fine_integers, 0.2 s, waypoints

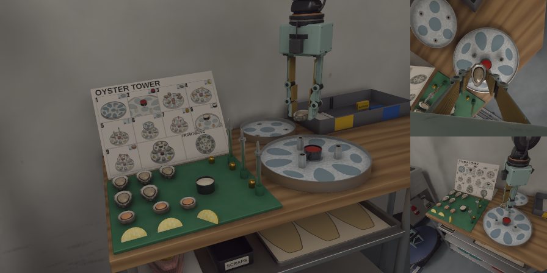R 932 339 181, -3 0 -100, 49 -87 -1, 47. Base. Camera 399 -472 505, 25 89 -38, 95 -31 -9
93172,33945,18106,-30350,-7996,402,4750,0,0,0

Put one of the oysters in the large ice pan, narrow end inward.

99035,33703,14833,-30916,-5656,-13,4513,-2,0,0
